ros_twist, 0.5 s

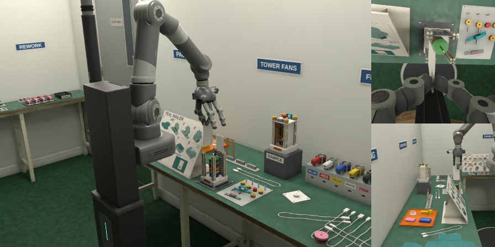R 447 57 326, 0 -8 -100, 1 -100 8, 0, tips 0 -12 175, 30 95 176, 0 9 177, -30 96 176. Base. Camera -709 -1259 881, 59 75 -31, 78 -63 -4

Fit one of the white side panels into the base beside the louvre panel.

twist: {linear: {x: 0.000, y: -0.001, z: -0.038}, angular: {x: -0.01, y: -0.03, z: -0.01}}
gripper: {position: 0.000}
thumb: {thumb_x: 0.000, thumb_y: 0.000, thumb_z: 0.000}
index: {index_x: 0.000, index_y: 0.000, index_z: 0.000}
middle: {middle_x: 0.000, middle_y: 0.000, middle_z: 0.000}
ring: {ring_x: 0.000, ring_y: 0.000, ring_z: 0.000}
cmd_vel: {linear: {x: 0.000, y: 0.000}, angular: {z: 0.000}}
